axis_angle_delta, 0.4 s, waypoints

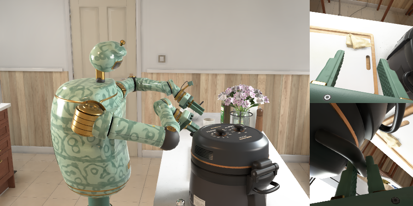R 458 129 285, 82 4 -57, -48 59 -65, 16. L 474 342 332, 81 -13 -57, -15 -99 0, 55. Base. Camera 386 -1435 792, -9 97 -23, 100 9 0

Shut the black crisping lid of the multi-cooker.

right position: 0.1 0.1 -0.1; rotation: 0.90 0.07 -0.43 0.2; gripper: 4.3
left position: 0.1 0.0 0.0
base: 0.0 0.0 0.0
